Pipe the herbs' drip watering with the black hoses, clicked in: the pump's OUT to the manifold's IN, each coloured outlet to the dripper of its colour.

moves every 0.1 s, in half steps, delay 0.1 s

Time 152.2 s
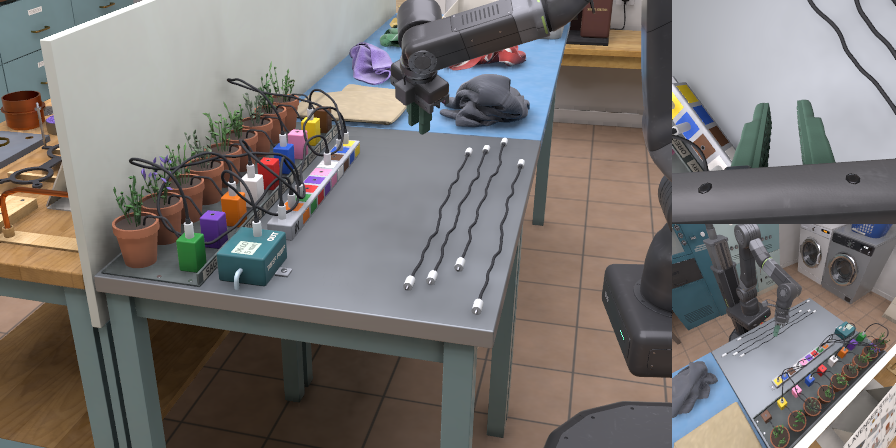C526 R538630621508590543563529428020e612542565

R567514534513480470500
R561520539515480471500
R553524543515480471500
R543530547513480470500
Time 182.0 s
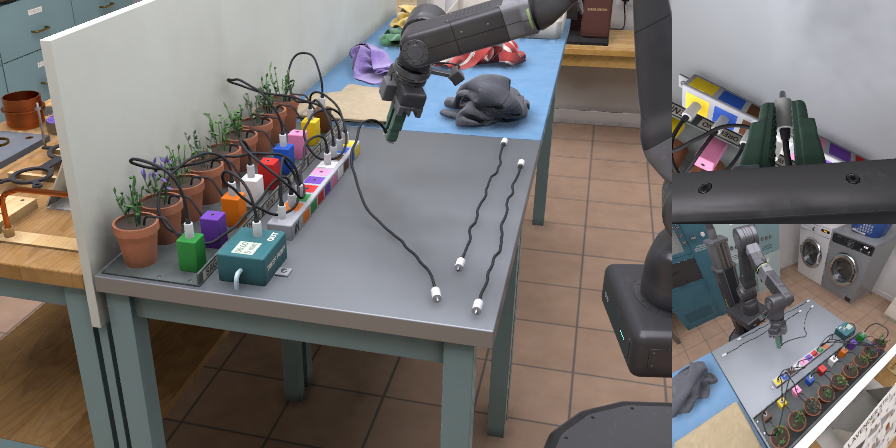C526 R517637626470593523511527404012e608544571

R442494465486520527500
R441496469485520529500
R442500475485522529500
R443508488486522527500
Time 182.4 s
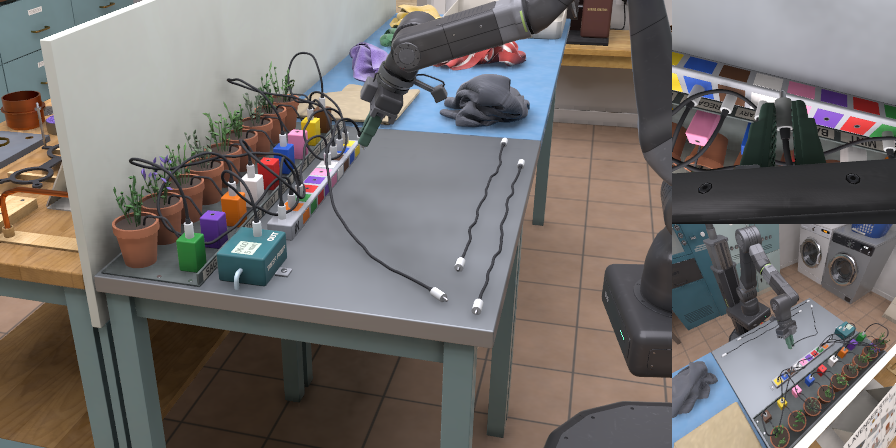C526 R504637620455587519491517402012e604545570

R442516496486520527500
R444520508488520528500
R448524513487520525500
R458526512490514518500
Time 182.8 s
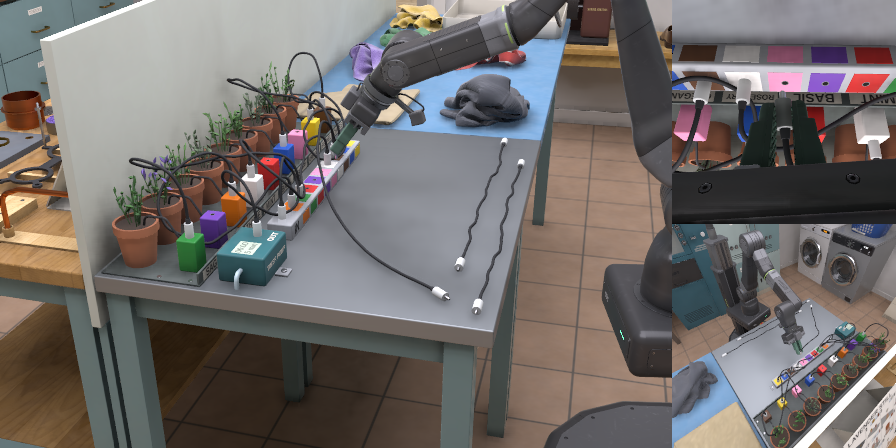C526 R491641621442579519473503404012e597549573

R470526508496506509500
R485516504499502504500
hold
hold
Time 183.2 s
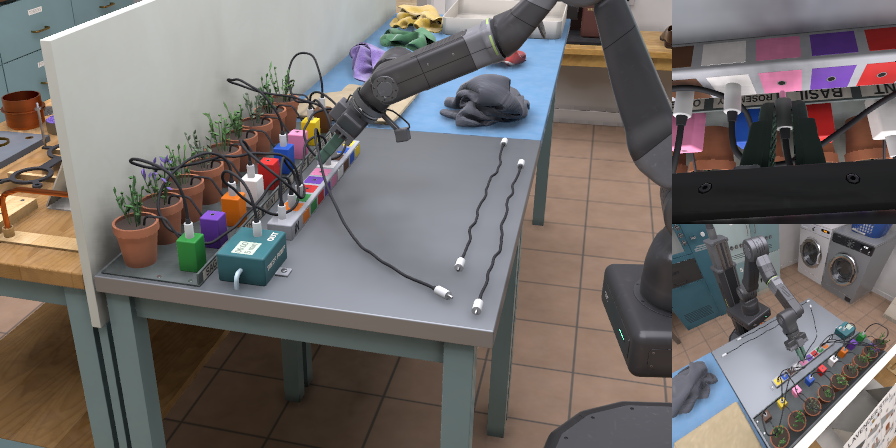C526 R487645622439577519470500404012e592552574

hold
hold
hold
hold
R503504499
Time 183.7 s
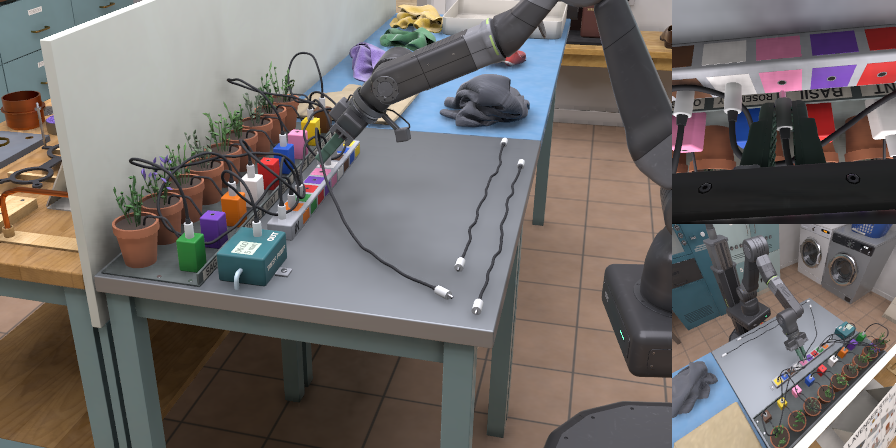C526 R487645622439577519470500404012e592552574

R503508499
R503512499
R503516499498500499500
R503522499498500496500
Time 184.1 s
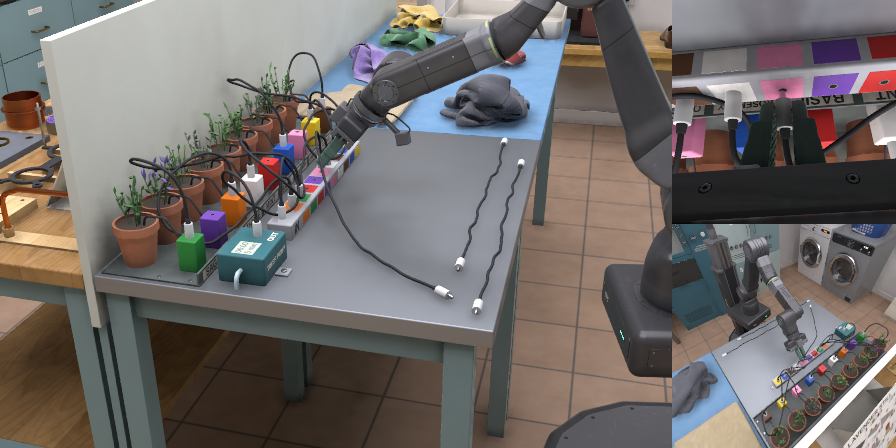C526 R487648622439577519470500404012e591552574

R504530498
R504542498497500493500
R506550499497500491500
R506552499496500488500
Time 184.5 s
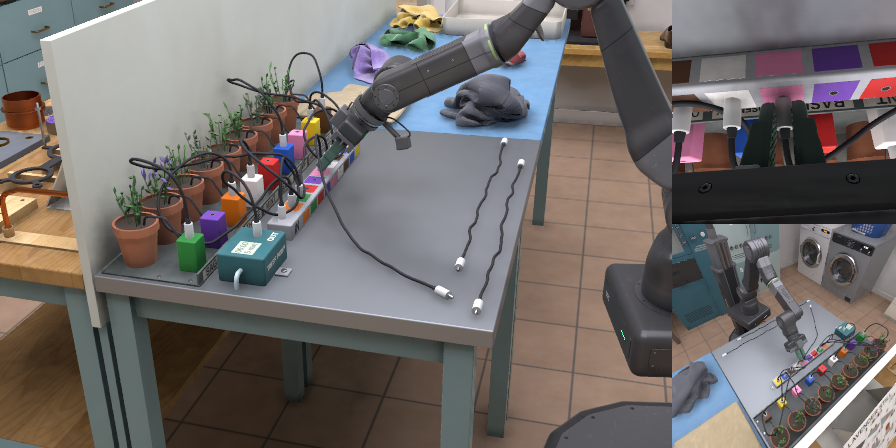C526 R487650622438576519471500404012e590553575

hold
R504528498498500492500
R504512498498500496500
R503500499498500499500
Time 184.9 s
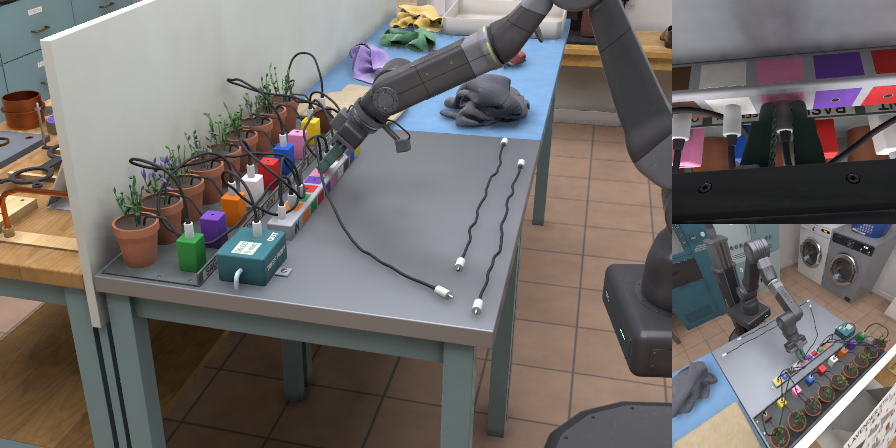C526 R487650622439577519471500404012e590553575

R503492499500500500500
R503490499
hold
R503488499501500503500
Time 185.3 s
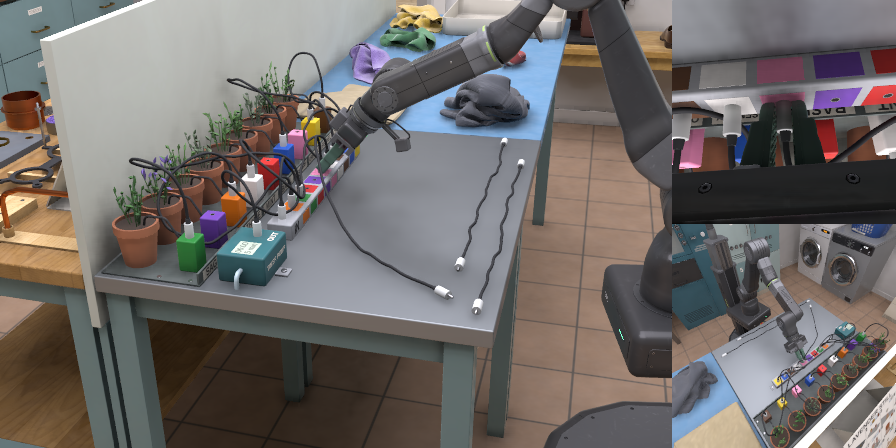C526 R487650622439577519471500404012e590553575

hold
hold
R501490498501500503511
hold
hold
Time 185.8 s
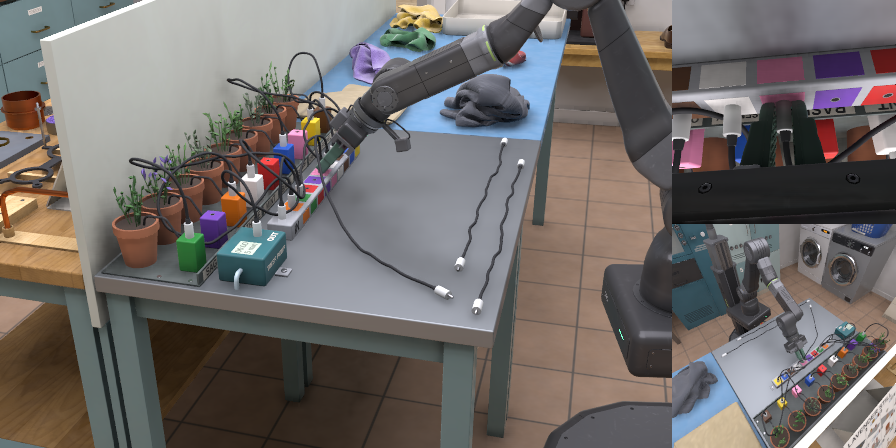C526 R487650622439577518471500404014e591553575

hold
R507498497
R530468489498502496500
R554436479496504492500
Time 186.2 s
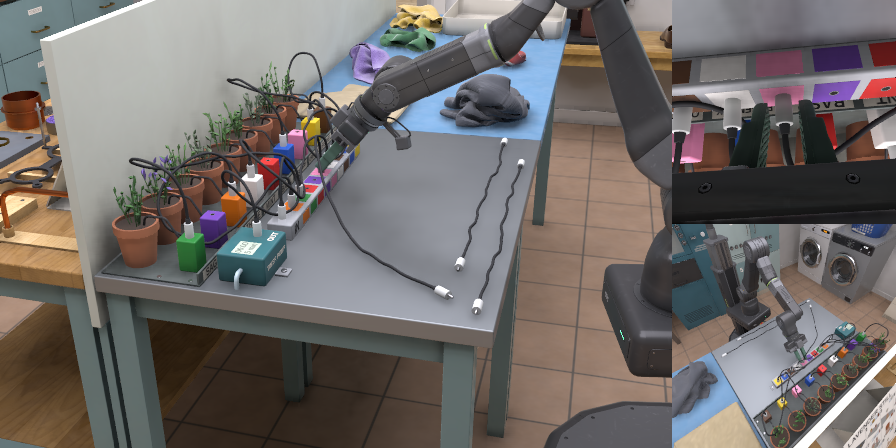C526 R488648622438576519471500404023e594551574

R560424466490506486500
R554430460483508476497
R548438455479510471500
R544446450477512470500
